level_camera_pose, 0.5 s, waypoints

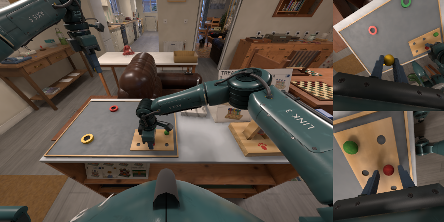R -70 468 294, 1 100 0, -1 0 -100, 46. L -292 183 463, 2 100 2, 77 0 -63, 23. Base. Camera 1347, 0 67 74, 100 0 0
R482617324501600500499500400046 L427546366502600502577500437023 B500500500

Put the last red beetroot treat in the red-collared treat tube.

R482619323 L427546366502600502577500436000
